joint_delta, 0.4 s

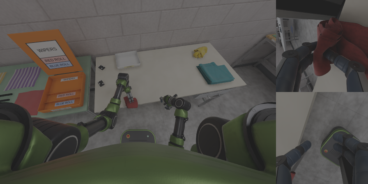R joints 15 -24 129 36 -75 123, 382 -231 882, 14 2 -99, -75 -65 -12, 43, tips 0 -30 145, 12 29 147, -12 29 147. L joints -12 16 79 8 -105 -143, 426 63 848, -73 -32 -60, 55 24 -80, 3, tips 0 10 143, 12 -11 148, -12 -9 149. Torso joints 658. Base. Head 0 62. Camera 97 0 1645, 47 0 -88, 0 -100 0

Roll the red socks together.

R500500500500500500499t500500500i500499500m500499499 L516525432527505496497t500471483i500529484m500530483 B500500500
